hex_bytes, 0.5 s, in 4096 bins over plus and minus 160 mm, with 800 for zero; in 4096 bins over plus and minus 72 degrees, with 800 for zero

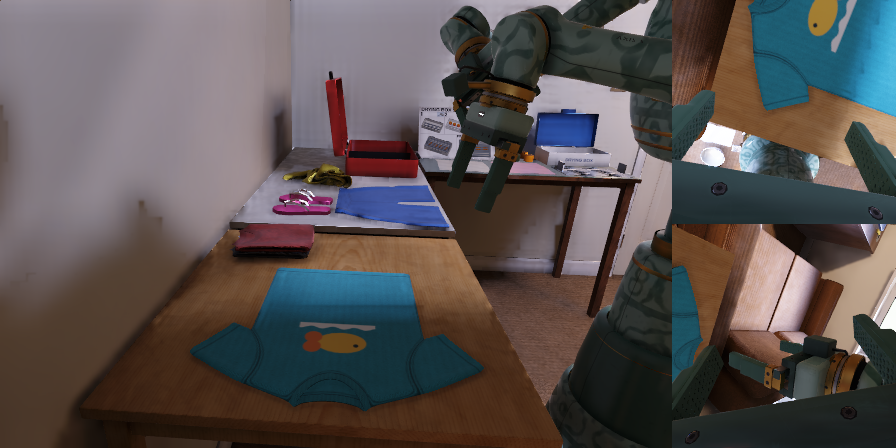R 276 66 712, 15 63 -76, 53 -70 -48, 110. L 200 166 590, -25 97 -1, -6 0 100, 110. Base. Camera 485, 1 35 94, 100 -2 0

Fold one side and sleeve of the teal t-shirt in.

A8F4F95DAA21A8246D000800800800800800800000800800800
